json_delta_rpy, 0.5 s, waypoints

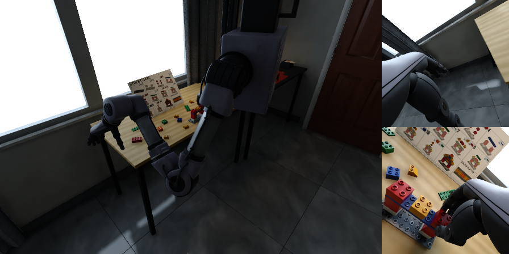R 396 -470 92, 0 -1 -100, 97 -22 0, 25, tips 15 27 124, 22 68 125, 5 67 125, -12 43 56, -28 40 51. L 461 340 288, 0 0 -100, -100 0 0, 96, tips 15 12 123, 26 -105 124, 5 -106 125, -16 -106 122, -40 -102 103. Base. Camera -118 779 789, 37 -75 -55, -90 -43 -1

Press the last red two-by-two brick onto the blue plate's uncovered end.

{"right": {"position": {"x": -2.3, "y": 0.9, "z": -6.9}, "rotation": {"roll": 0.1, "pitch": 0.3, "yaw": -0.2}, "grip": 0.10, "thumb": {"thumb_x": 5.3, "thumb_y": 42.0, "thumb_z": -20.9}, "index": {"index_x": -2.0, "index_y": -22.9, "index_z": -8.1}, "middle": {"middle_x": 0.0, "middle_y": -22.6, "middle_z": -10.1}, "ring": {"ring_x": 0.2, "ring_y": -0.4, "ring_z": 0.3}, "little": {"little_x": 0.3, "little_y": -0.3, "little_z": 0.2}}, "left": {"position": {"x": -0.6, "y": 0.4, "z": -0.1}}, "base": {"forward": 0.1, "left": 0.1, "turn_left": 0.0}}
